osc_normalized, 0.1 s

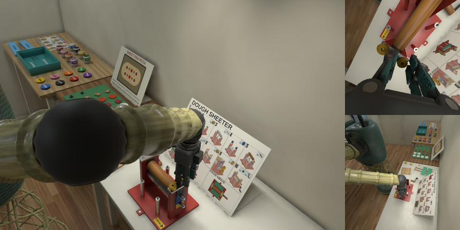R 681 -317 193, 0 1 -100, 84 55 0, 29. Base. Camera 342 -882 913, 36 73 -58, 91 -42 3

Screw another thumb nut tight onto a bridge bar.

[0.002, -0.001, -0.001, -0.003, -0.006, 0.317, 0.48, 0.000, 0.000, 0.000]
